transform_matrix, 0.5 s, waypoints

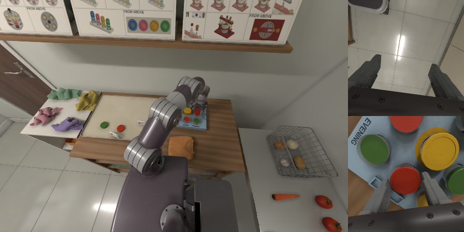R -197 -626 66, 0 0 -100, 79 -61 0, 61. L 321 432 192, 0 0 -100, 0 100 0, 94. Base. Head -86 57. Camera -56 -71 844, 4 -54 -84, -100 -7 0
right matrix: 0.613 0.790 -0.003 -0.197 0.790 -0.613 -0.004 -0.626 -0.005 0.000 -1.000 0.066; gripper: 0.061
left matrix: -1.000 0.000 0.000 0.321 0.000 1.000 0.000 0.432 0.000 0.000 -1.000 0.192; gripper: 0.094
base: 0.000 0.000 0.000
head: -1.499 1.000

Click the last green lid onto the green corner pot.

right matrix: 0.505 0.863 -0.002 -0.143 0.863 -0.505 -0.005 -0.616 -0.006 0.001 -1.000 0.098
left matrix: -1.000 0.000 -0.002 0.321 0.000 1.000 -0.001 0.432 0.002 -0.001 -1.000 0.192
head: -1.498 1.000
